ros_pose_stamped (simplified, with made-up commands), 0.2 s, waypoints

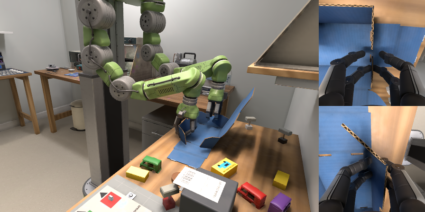R 442 -68 797, -8 -1 -100, -100 -6 8, 0, tips 19 -4 145, 18 8 147, -18 8 146, -18 -5 145. L 515 112 836, 0 1 -100, -6 100 1, 29, tips 19 23 146, 18 -23 147, -18 -6 143, -18 8 144. Base. Camera 732 -762 1199, -49 80 -34, 85 53 3
right_pose: {position: {x: 0.4417, y: -0.0680, z: 0.7968}, orientation: {x: 0.729, y: -0.684, z: -0.024, w: 0.030}}
right_gripper: {position: 0.0000}
right_thumb: {thumb_x: 0.0188, thumb_y: -0.0044, thumb_z: 0.1454}
right_index: {index_x: 0.0184, index_y: 0.0079, index_z: 0.1468}
right_middle: {middle_x: -0.0184, middle_y: 0.0077, middle_z: 0.1464}
right_ring: {ring_x: -0.0184, ring_y: -0.0048, ring_z: 0.1448}
left_pose: {position: {x: 0.5154, y: 0.1122, z: 0.8357}, orientation: {x: -0.028, y: 1.000, z: 0.003, w: 0.000}}
left_gripper: {position: 0.0294}
left_thumb: {thumb_x: 0.0186, thumb_y: 0.0227, thumb_z: 0.1465}
left_index: {index_x: 0.0184, index_y: -0.0227, index_z: 0.1467}
left_middle: {middle_x: -0.0184, middle_y: -0.0059, middle_z: 0.1434}
left_ring: {ring_x: -0.0184, ring_y: 0.0081, ring_z: 0.1441}
base: {forward: 0.0000, left: 0.0000, turn_left: 0.000}

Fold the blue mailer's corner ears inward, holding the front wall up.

right_pose: {position: {x: 0.4401, y: -0.0681, z: 0.7922}, orientation: {x: 0.728, y: -0.684, z: -0.026, w: 0.032}}
right_thumb: {thumb_x: 0.0188, thumb_y: 0.0197, thumb_z: 0.1314}
right_index: {index_x: 0.0184, index_y: -0.0324, index_z: 0.1184}
right_middle: {middle_x: -0.0184, middle_y: -0.0309, middle_z: 0.1190}
right_ring: {ring_x: -0.0184, ring_y: 0.0271, ring_z: 0.1229}
left_pose: {position: {x: 0.5091, y: 0.1099, z: 0.8291}, orientation: {x: -0.029, y: 1.000, z: 0.003, w: -0.001}}
left_gripper: {position: 0.0300}
left_thumb: {thumb_x: 0.0186, thumb_y: 0.0233, thumb_z: 0.1460}
left_index: {index_x: 0.0184, index_y: -0.0234, index_z: 0.1465}
left_middle: {middle_x: -0.0184, middle_y: 0.0074, middle_z: 0.1368}
left_ring: {ring_x: -0.0184, ring_y: -0.0031, ring_z: 0.1392}
base: {forward: -0.0001, left: 0.0000, turn_left: 0.000}
